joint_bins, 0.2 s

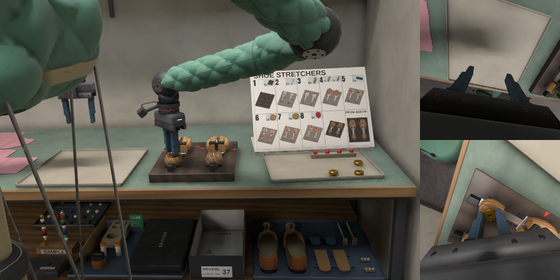R joints 60 26 -97 97 60 -75 -72, 654 11 83, 0 0 -100, 51 86 0, 25. L joints 46 60 -72 114 62 -79 70, 626 326 173, 0 0 -100, 30 -95 0, 70. Torso joints 945. Base. Camera -509 -623 507, 88 38 -29, 38 -92 -5

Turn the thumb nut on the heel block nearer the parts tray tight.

117 129 142 128 121 119 210 0 128 128 128 128 128 128 128 162 128 128 128 128
